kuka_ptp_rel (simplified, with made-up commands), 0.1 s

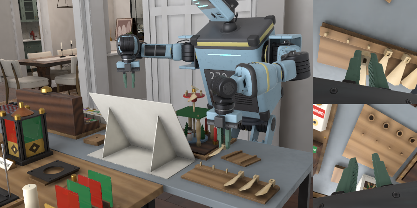R joints 114 80 -78 120 96 -101 3, 390 -400 232, 0 0 -100, -61 79 0, 26. L joints 113 30 -99 65 -85 84 -142, 616 247 116, -4 0 -100, -6 100 1, 14. Torso joints 437. Base. Camera 1658 789 551, -76 -61 -24, -62 78 -4

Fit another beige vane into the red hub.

L: PTP_REL {A1 1.67, A2 0.85, A3 -0.07, A4 5.75, A5 0.59, A6 0.21, A7 11.48}
L: GRIP(0.0)
